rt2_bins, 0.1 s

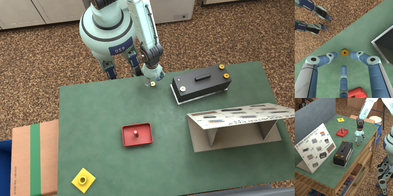R 377 32 62, 0 0 -100, 100 5 0, 39, tips 0 -28 147, 24 14 147, -24 14 147. Base. Camera 850 -241 1097, -35 18 -92, 51 86 -3

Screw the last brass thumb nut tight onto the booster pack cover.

0 128 128 125 128 128 131 185 128 128 128 128 128 128 128 128 128 128 128 128
